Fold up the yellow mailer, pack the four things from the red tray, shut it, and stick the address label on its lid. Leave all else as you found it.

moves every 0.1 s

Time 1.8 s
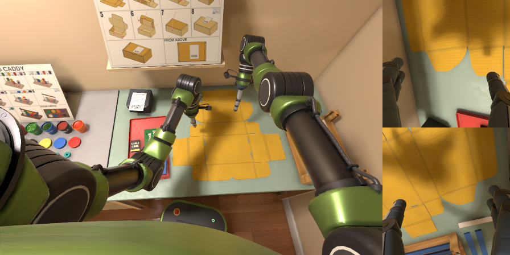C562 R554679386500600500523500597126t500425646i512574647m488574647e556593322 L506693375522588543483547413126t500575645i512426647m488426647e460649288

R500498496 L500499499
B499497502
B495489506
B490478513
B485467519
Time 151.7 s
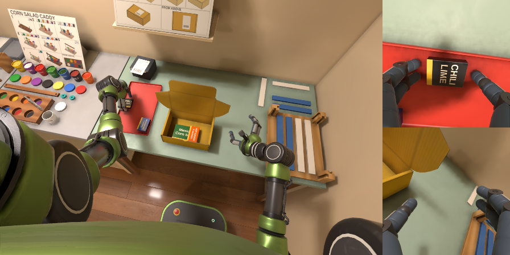C562 R554681345494542591574441532094t500444646i512555647m488556647e549653217 L409717406500600500513500599082t500550645i512451646m488451646e431640308

Lt500488500i500512500m500512500
Lt500488500i500512500
Lt500488500i500512500m500512500
Lt500495500i500512500m500512500
Lt500495500i500505500
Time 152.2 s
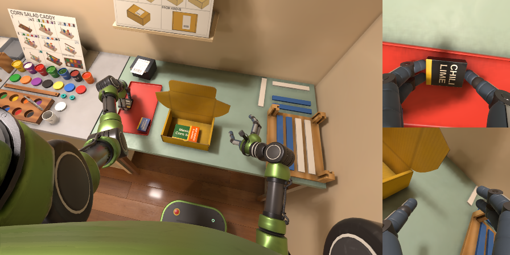C562 R554681345494542591574441532094t500444646i512555647m488556647e549653217 L409717406500600500513500599058t500537646i512463646m488462646e431640308

Lt500498500i500501500m500501500
Lt500493499i500502500m500501500
Lt500490498i500504499m500504499
Lt500490498i500506499m500505499
L501500498t500490498i500508499m500507499
L501493498
L501485498t500491499
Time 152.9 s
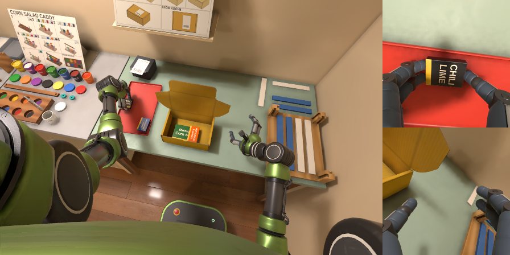C562 R554681345494542591574441532094t500444646i512555647m488556647e549653217 L410716405500600500513500599056t500535645i512463646m488462646e431640307

L500474498
L500468498
L500475498
hold
hold
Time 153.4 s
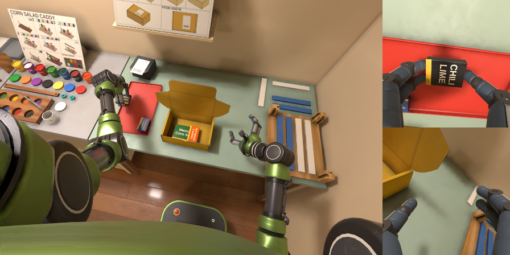C562 R554681345494542591574441532094t500444646i512555647m488556647e549653217 L410707405500600501513499599056t500535645i512463646m488462646e432642305

hold
hold
L510493487499509501500
L521487475497518501500
L530483466496525502500
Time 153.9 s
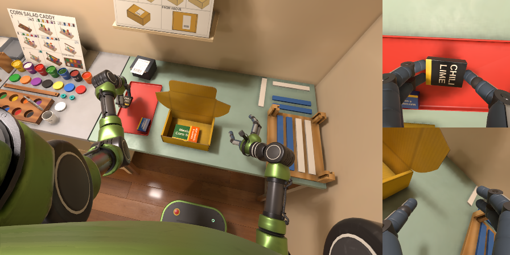C562 R554681345494542591574441532094t500444646i512555647m488556647e549653216 L414705400499600499526502597056t500535645i512463646m488462646e433643301

L534482462496528502500
L537483461497530502500
L540483460497531501500
L544484459498532500500
L548484459498533500500
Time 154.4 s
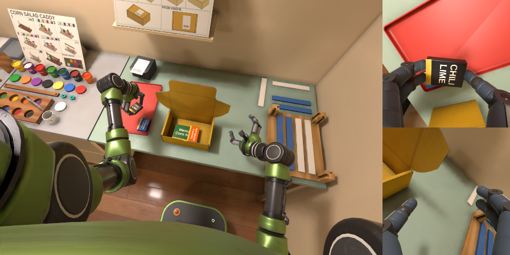C562 R554681345494542591574441532094t500444646i512555647m488556647e549653217 L430698383495600496566506575056t500535645i512463646m488462646e439650289

L552485459498533500500
L555486461499532500500
L558488462499532499500
L559490464500531498500
L561493466500530498500
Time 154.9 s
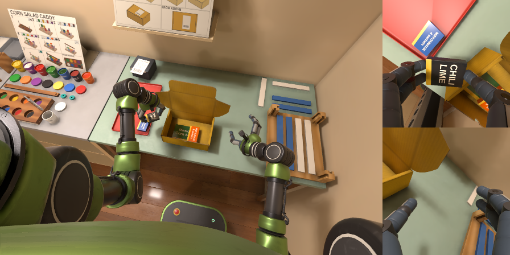C562 R554681345494542591574441532094t500444646i512555647m488556647e549653217 L455692366494600499594506534056t500535645i512463646m488462646e445653277

L562496469500528498500
L563498472500526498500
L562501475500525497500
L560504478500522497500
L556508481500520497500
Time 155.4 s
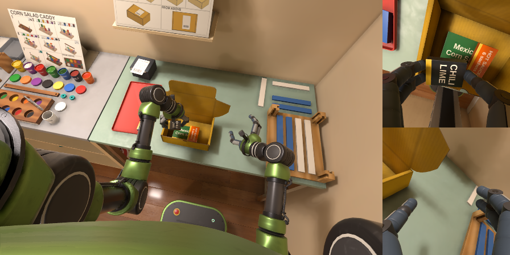C562 R554681345494542591574441532094t500444646i512555647m488556647e549653217 L482693354496600501600504497056t500535645i512463646m488462646e448654272

L551512484500517498500
L546516488500514498500
L538520491500511498500
L529525494500508498500
L518530496
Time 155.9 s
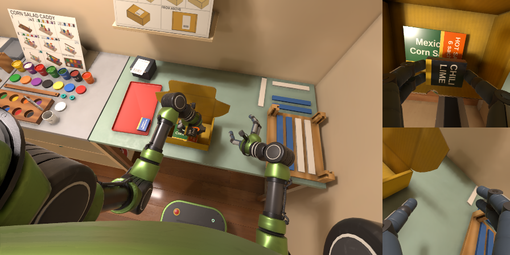C562 R554681345494542591574441532094t500444646i512555647m488556647e549653217 L500701350499600502597502478056t500535645i512463646m488462646e451654273

L508533498
L502530499
L499522499t500493499i500506500m500505500
L499512499t500498500i500502500m500502500
L499505499t500501500i500499500m500499500
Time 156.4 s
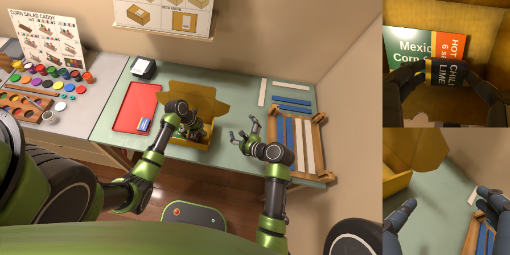C562 R554681345494542591574441532094t500444646i512555647m488556647e549653217 L501712350499600502597501477057t500536645i512462646m488462646e451654273

Lt500502500i500498500m500498500
Lt500503500i500497500m500497500
Lt500504500i500496500m500496500
Lt500507500i500496500m500495500
Lm500498500
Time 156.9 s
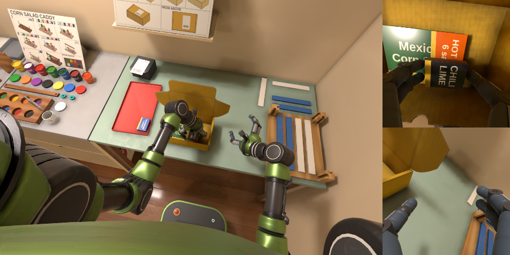C562 R554681345494542591574441532094t500444646i512555647m488556647e549653217 L501712350499600502597501477068t500542645i512458646m488457646e451654273

hold
hold
L500496499
L500482499
L498467499t500501500i500499500m500499500
L492460500500496501500
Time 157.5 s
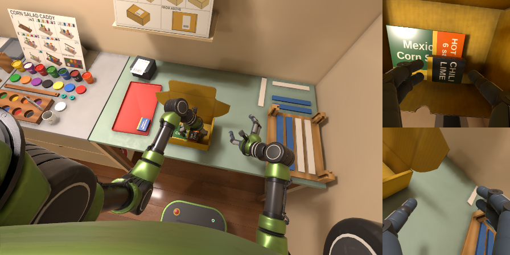C562 R554681345494542591574441532094t500444646i512555647m488556647e549653217 L501707350499600502597501477071t500544645i512457646m488457646e451654272

L484463500500491501500t500504500i500496500m500496500
L474470500499484502500t500504500i500496500m500496500
L466476501498480502500
L459482502498475502500t500505500i500494500m500495500
L454488502498471502500t500503500i500496500m500496500
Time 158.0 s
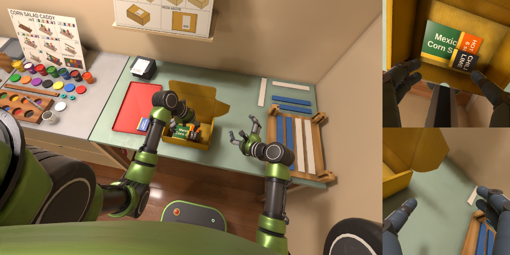C562 R554681345494542591574441532094t500444646i512555647m488556647e549653217 L489694350497600500600503501080t500549645i512452646m488452646e449654269

L449493502498468503500t500507500i500493500m500493500
L446498502498465503500t500503500i500497500m500497500
L444502502498463503500t500508500i500492500m500492500
L442506501498462503500t500504500i500497500m500497500
L441508501499462503500t500509500i500492500m500492500
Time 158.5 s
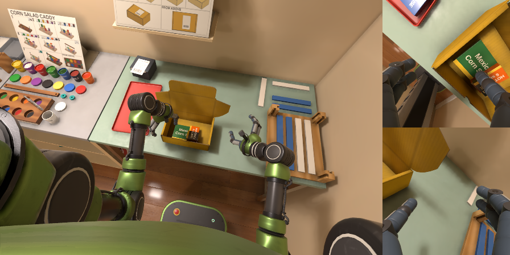C562 R554681345494542591574441532094t500444646i512555647m488556647e549653217 L465693352495600494585507552097t500557645i512444647m488444647e446655262

L442511501499462503500t500504500i500497500m500496500
L443513501500463502500t500508500i500491500m500491500
L444514500500464502500t500503500i500496500m500496500
L446515499501465502500t500508500i500492500m500492500
L451514499501468502500
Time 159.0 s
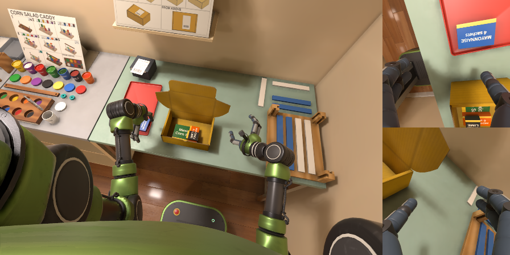C562 R554681345494542591574441532094t500444646i512555647m488556647e549653217 L440699353498600490543509590114t500566646i512435647m488435647e446655258

L467510499501479502500t500504500
L484505499501490502500
hold
hold
hold
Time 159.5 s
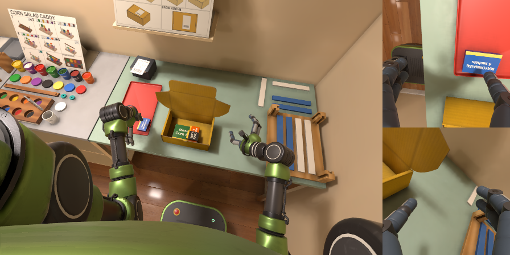C562 R554681345494542591574441532094t500444646i512555647m488556647e549653217 L431702353498600491525509596122t500570646i512431647m488431647e446655257

L500510500
L500520501500500500500
L500525501
L500522501
L500518500
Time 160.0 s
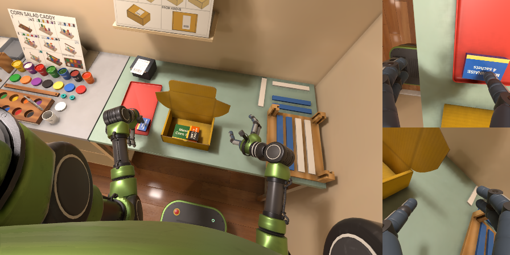C562 R554681345494542591574441532094t500444646i512555647m488556647e549653217 L431709354498600491525509596122t500570646i512431647m488431647e446655257

L500514499
L500508499
L500503500
L501502504
L502502510
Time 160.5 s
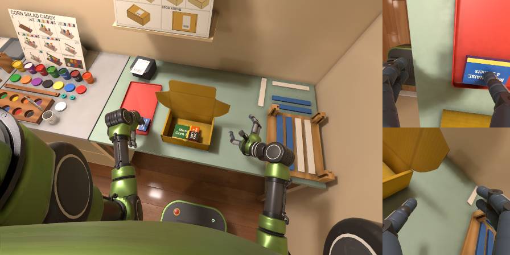C562 R554681346494542591574441532094t500444646i512555647m488556647e549653218 L431713355498600492525508597122t500570646i512431647m488431647e446655258

L503501515
L503501516
L502501511
L501500505t500499500
L501492505500500500500t500496501i500503501m500503501
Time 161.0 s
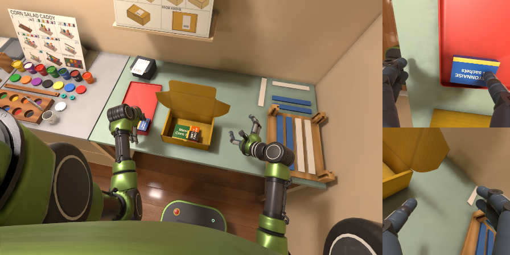C562 R554681345494542591574441532094t500444646i512555647m488556647e549653217 L432712360498600492525508597121t500569646i512431647m488431647e445655262

L502485508t500493502i500505502m500506502
L504481515502500500500t500492502i500507502m500507502
L505483520503500499500t500496501i500504501m500504501
L506485523504500499500t500502498i500499498m500499498
L506487524504500499500t500497498i500504498m500504498
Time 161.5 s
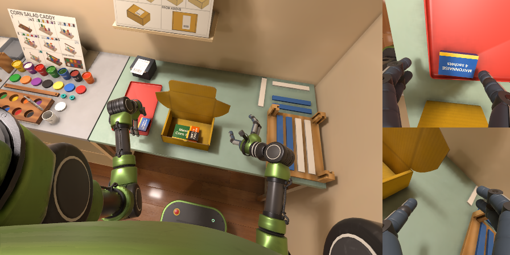C562 R554681345494542591574441532094t500444646i512555647m488556647e549653217 L434706367499600495525505597109t500562647i512437648m488437648e444654267

L506487524505500499500t500503499i500497499m500497499
L506488523504500499500t500496500i500502500m500502500
L504491516503500499500t500496500i500504500m500504500
L502495507t500497500i500504500m500504500
Lt500497499i500504499m500504499
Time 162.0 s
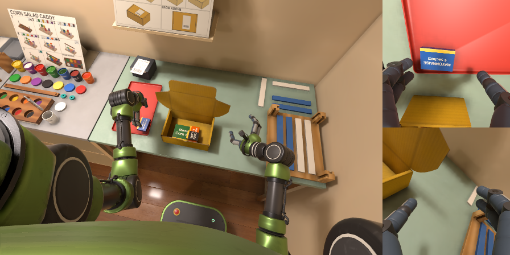C562 R554681345494542591574441532094t500444646i512555647m488556647e549653217 L437702376500600500525500597101t500559646i512441647m488441647e444654273

Lt500500499i500499500m500500499
Lt500496500i500503500m500503500
Lt500499500i500501500
Lt500495501i500505501m500505501
Lt500501500i500501500m500501500
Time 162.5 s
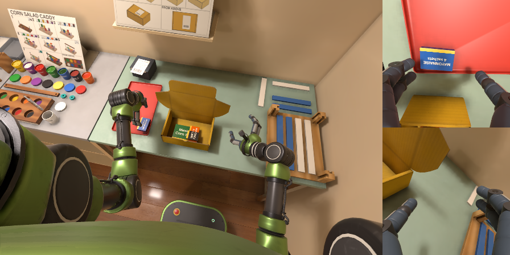C562 R554681345494542591574441532094t500444646i512555647m488556647e549653217 L437702376500600500525500597094t500555646i512444647m488445647e444654273

L499500499
hold
hold
L500499499
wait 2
L500513493t500499500i500501500m500501500
L499526487t500495500i500503500m500504500
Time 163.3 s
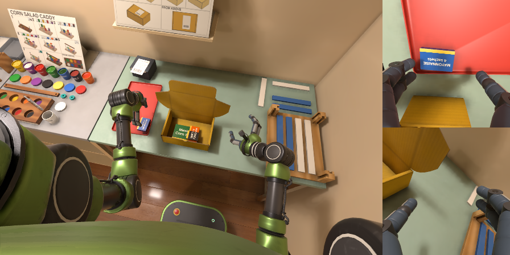C562 R554681345494542591574441532094t500444646i512555647m488556647e549653217 L436703375500600500525500597096t500557646i512444647m488444647e444654273

L499533486t500499500i500500499m500501500
L499529490t500496500i500503500m500504500
L500525495t500500499i500501500m500501500
L500521498t500500499
L500514499t500501500
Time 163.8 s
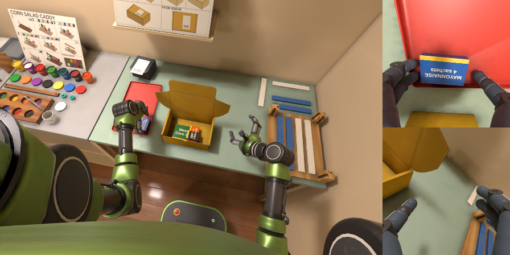C562 R554681345494542591574441532094t500444646i512555647m488556647e549653217 L436716372500600500525500597090t500554645i512446647m488447647e444654269

Lm500499500
hold
Lt500495500i500504500m500504500
Lt500488500i500512500m500512500
Lt500488500i500512500m500512500
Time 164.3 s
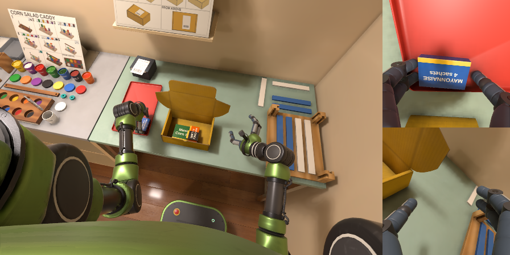C562 R554681345494542591574441532094t500444646i512555647m488556647e549653217 L436717372500600500525500597079t500547645i512451646m488452646e444654270

Lt500489500i500513500m500513500
Lt500495500i500505500m500505500
Lt500498500i500501500m500501500
Lt500495500i500503500m500504500
Lt500491499i500506500m500507500
L501500499t500490499i500508500m500508500
L501493499m500509500
L500485499i500509500m500510500
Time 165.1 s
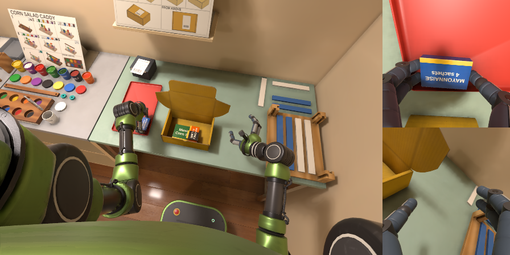C562 R554681345494542591574441532094t500444646i512555647m488556647e549653217 L436717372500600500525500597070t500542645i512455646m488456646e444654270

L500474499
L500469498
L500476498
L500487498
hold
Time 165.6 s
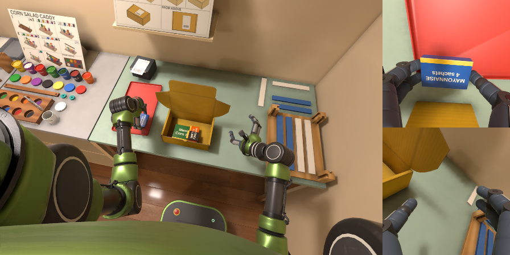C562 R554681345494542591574441532094t500444646i512555647m488556647e549653217 L436707371500600500525500597070t500543645i512456646m488456647e444654269

hold
hold
L519489494500512500500
L537478488499525501500
L552471483498535501500
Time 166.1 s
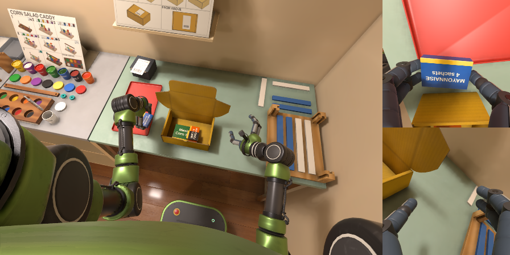C562 R554681345494542591574441532094t500444646i512555647m488556647e549653217 L444703369499600500542501591070t500543645i512456646m488456647e445654268

L557470481499540501500
L560473480499542500500
L561476479500543500500
L561481479500544500500
L560486479500544500500
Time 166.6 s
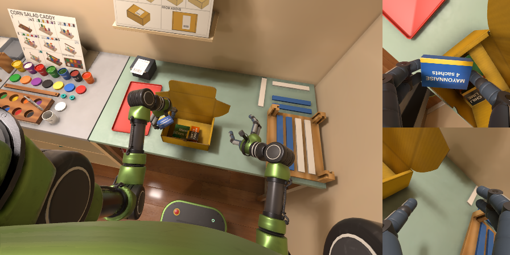C562 R554681345494542591574441532094t500444646i512555647m488556647e549653217 L470692360497600500588502547070t500543645i512456646m488456647e446654267

L558492480500542499500
L556497481500540499500
L552504482500537499500
L546509485500533499500
L538517488500527499500
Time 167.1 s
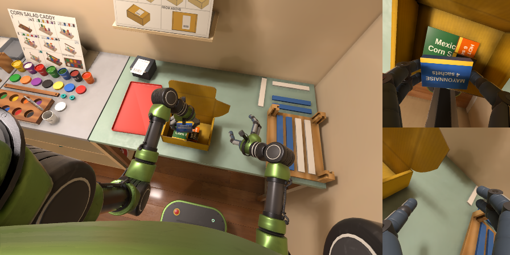C562 R554681345494542591574441532094t500444646i512555647m488556647e549653217 L493693352498600502600502492070t500543645i512456646m488456647e450654271

L530523491500521499500
L519530495500513499500
L509534498
L502531499
L499523499t500493500i500506500m500506500
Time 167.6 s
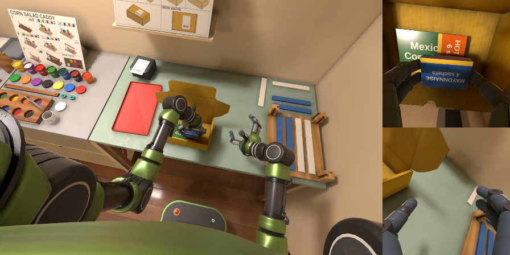C562 R554681345494542591574441532094t500444646i512555647m488556647e549653217 L499707351499600502597502477070t500543645i512456646m488456647e451654273

L499513499t500498500i500502500m500502500
Lt500501500i500499500m500499500
Lt500502500i500498500m500498500
Lt500503500i500497500m500497500
Lt500504500i500496500m500496500
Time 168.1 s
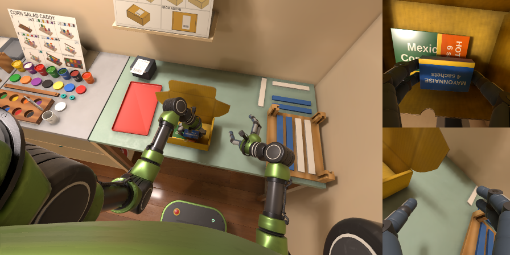C562 R554681345494542591574441532094t500444646i512555647m488556647e549653217 L499709351499600502597501477076t500546645i512453646m488454647e451654273

Lt500507500i500494500m500494500
Li500496500m500496500
Li500498500
Lt500501500
L500497499
L500483499
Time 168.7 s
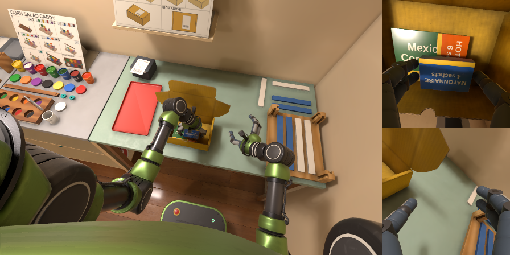C562 R554681345494542591574441532094t500444646i512555647m488556647e549653217 L499709351499600502597501477086t500552645i512449647m488449647e451654273

L498468499501500499500t500499500i500501500m500501500
L490460502505502497500
L480462504509503495500t500496500i500504500m500504500
L469467507515505492500i500503500m500503500
L461471509520506490500t500496500i500503500m500503500
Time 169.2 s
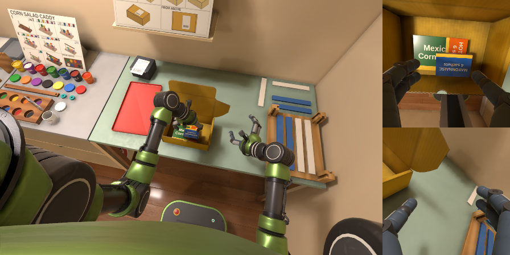C562 R554681345494542591574441532094t500444646i512555647m488556647e549653217 L493694352505599512596498474080t500549645i512452646m488452647e449654269

L453476510525506489500t500497500i500502500
L449479511528505489500t500494500i500505500m500505500
L446482511530504490500i500505500m500505500
L445484510532503491500t500494500i500505500m500505500
L445486509534502493500t500495500i500505500m500505500
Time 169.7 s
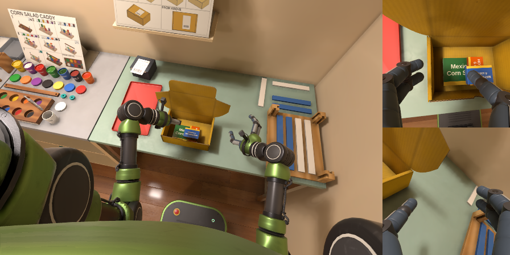C562 R554681345494542591574441532094t500444646i512555647m488556647e549653217 L472685359524583550593494464069t500542645i512457646m488457647e446655253

L449488507533500495500t500499500i500501500m500501500
L465492504523499497500t500496500i500503500m500503500
L483496501t500499500i500503500m500503500
Lt500497500
Lt500501500
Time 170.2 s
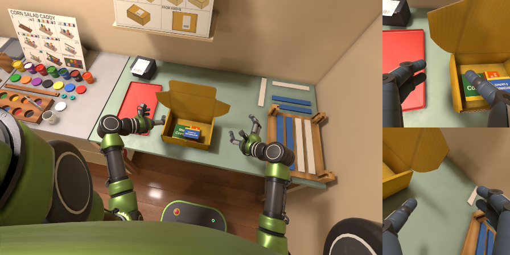C562 R554681346494542591574441532094t500444646i512555647m488556647e549653217 L458681362529563573593500463061t500539645i512461647m488461647e450654246

hold
Lt500501500 B500501500
B496508500
B491522500
B485536500
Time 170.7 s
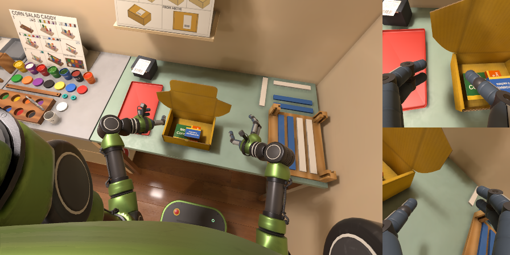C562 R553681345493542591574442532094t500444646i512555647m488556647e546653217 L457681362528563572593501464061t500539645i512462647m488462647e447654245

B481545500
B479549500
B480547499
B483538499
B489524500
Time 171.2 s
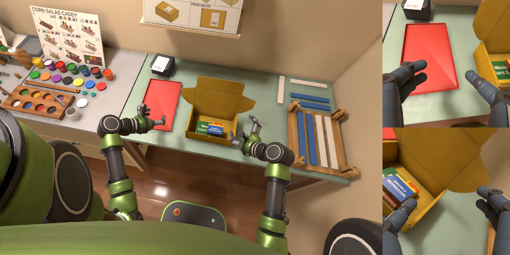C562 R556680346494542591574440532094t500444646i512555647m488556647e552653218 L459681362529563573593499464061t500539645i512462647m488462647e453654246

B496509500
hold
hold
hold
hold
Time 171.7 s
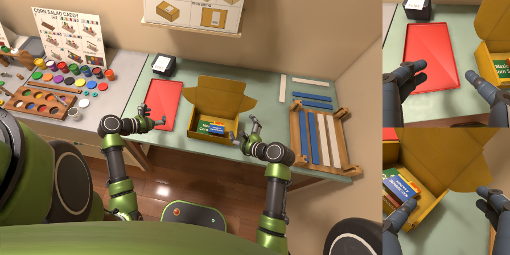C562 R553681345494542591574441532094t500444646i512555647m488556647e547653217 L457681362528563572593501464061t500539645i512462647m488462647e448654245

hold
hold
hold
hold
hold
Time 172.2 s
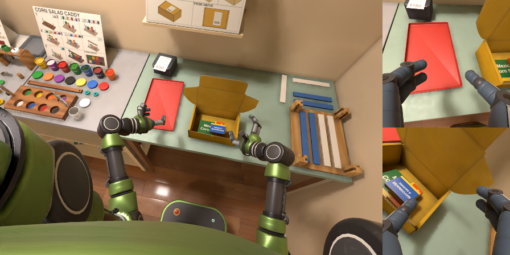C562 R554681346494542591574441532094t500444646i512555647m488556647e549653217 L458681362528563572593500464061t500539645i512462647m488462647e450654246

hold
hold
R495491507500498493500 L508499508503506498500
R492482515500496485500 L517499517505512496500t500496500i500503500m500503500
R488475522500495479500 L524499525507516495500t500497500
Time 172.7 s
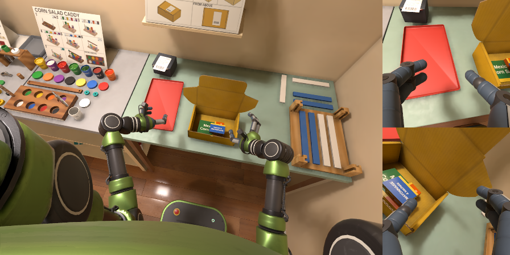C562 R553678348495542590569436534094t500444646i512555647m488556647e550654220 L461681365534560572591500458060t500539645i512462647m488462647e449654249

R487474525500496478500 L526499528507517495500i500502500m500502500
R485473526500497477500 L527499529508517494500t500494499i500505499m500505499
R483472525500497477500 L528497529508517494500t500495500i500505500m500505500
R481472524500498477500 L528497529508517494500t500495500i500505500m500505500
R479472523501499478500 L528496529508517494500t500496501i500504501m500504501
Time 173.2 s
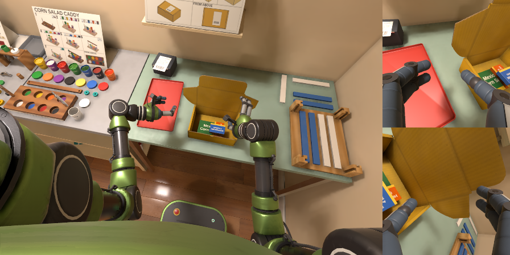C562 R547667359505543590540417538094t500444646i512555647m488556647e553655233 L474680377557548567577498436047t500532645i512468646m488468646e444655266

R478473523501500479500 L527497529507516494500t500499500i500501500m500501500
R477474522501500480500 L526496529507514494500t500496499i500503499m500504499
R476475521501501481500 L525496527506513495500t500499500i500501500m500501500
R477477518501502483500 L523496524506511495500t500496500i500503500m500503500
R484484511501502488500 L516497515504508497500t500500501i500501500m500501500
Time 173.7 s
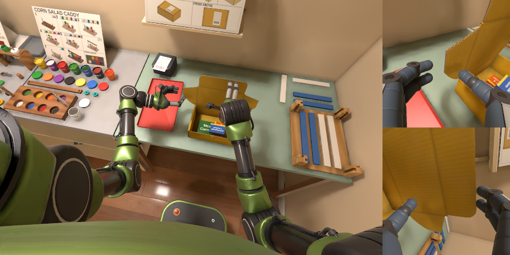C562 R537656369519539590513408537094t500444646i512555647m488556647e549653249 L486679390574536556560500420040t500528645i512471646m488471646e443651286

L508498507t500501500i500501500
hold
L501498498t500501500
hold
hold
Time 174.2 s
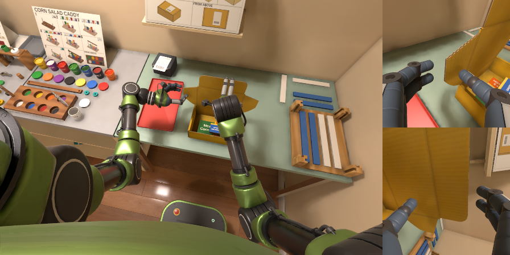C562 R535654371522537590509407536094t500444646i512555647m488556647e548653252 L488678392577534554558500418040t500529645i512472646m488473646e443649290

hold
R502501508498499501500
R504502516496500501500
R505504521495500501500
R505508519495500501500
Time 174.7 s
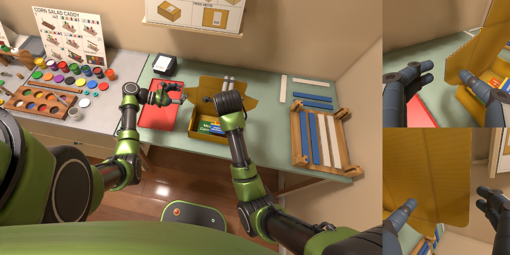C562 R536655375521541589509409540094t500444646i512555647m488556647e547652257 L488678392577534554558500418040t500529645i512472646m488473646e443649290

R503515511
R502519504
R501515499499500500500
R501507497501500500500
R500504497508500498500
